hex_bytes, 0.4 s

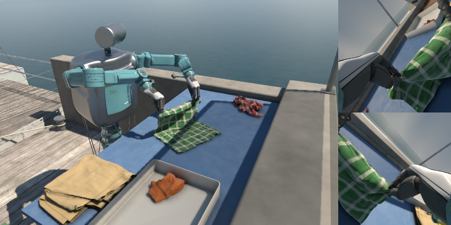R -64 582 1147, 12 98 -16, 70 -20 -69, 0, tips 15 40 124, 22 51 126, 3 47 124. L 134 582 1293, 9 98 -18, -43 20 88, 0, tips 14 -37 124, 22 -49 125, 5 -49 125. Base. Camera 752, -1 46 89, 100 3 0

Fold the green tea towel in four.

80B9538FC8398377DFFFF8008008008008008008008008007787358DF7CB7FE7B9FFF800800800800800800800800800800800800
